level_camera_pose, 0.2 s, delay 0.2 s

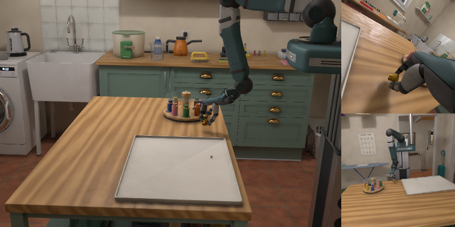R 167 559 1647, -22 97 1, -77 -18 61, 12, tips 15 27 124, 16 65 125, 6 44 66. Base. Camera 1469, 1 31 95, 100 -2 0
R542640662478597501423482561012t500500500i500500500m500500500 B500500500

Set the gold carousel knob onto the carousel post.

R541639661485596525406479525000t502524492i503479492m500500497
